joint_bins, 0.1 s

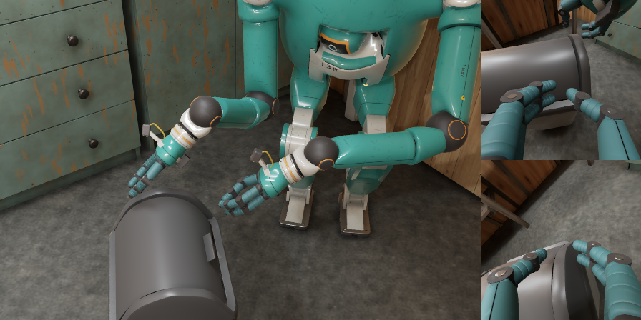R joints 48 -1 30 119 -32 -76 151, 533 -451 500, 47 -60 -64, -87 -22 -43, 40, tips 0 -29 145, 12 25 146, -12 32 147. L joints 82 17 -53 81 -131 37 -111, 535 -240 492, 23 -82 -52, -97 -18 -15, 15, tips 0 17 145, 12 -15 147, -12 -16 147. Torso joints 161. Camera 1411 -69 1312, -78 -13 -62, -17 99 0

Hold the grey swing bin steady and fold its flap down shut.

129 135 132 137 136 116 122 86 128 128 128 128 128 128 128 128 128 125 133 130 139 125 133 133 30 128 128 128 128 128 128 128 128 128 129
